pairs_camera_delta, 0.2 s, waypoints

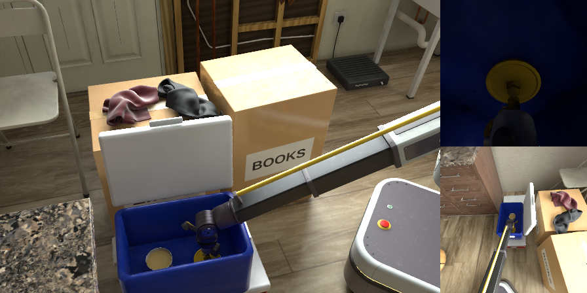R -44 382 1420, -1 74 67, 43 -60 67, 40. Camera 1496, 1 -74 -67

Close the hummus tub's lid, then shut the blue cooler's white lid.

position x=+0 y=+3 z=+2
